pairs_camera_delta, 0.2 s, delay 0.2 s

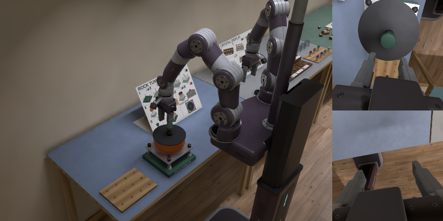R 457 -190 1870, 0 83 56, 70 -40 59, 94. L -2 49 1593, 0 82 57, 66 44 -62, 47. Base. Camera 1219, 0 -82 -57

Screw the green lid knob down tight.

R: position x=-1 y=+0 z=+0 | L: position x=-61 y=+26 z=-58 rotation rx=-0.2 ry=+0.0 rz=-0.1 | base forward=+0 left=+0 turn_left=+0.0
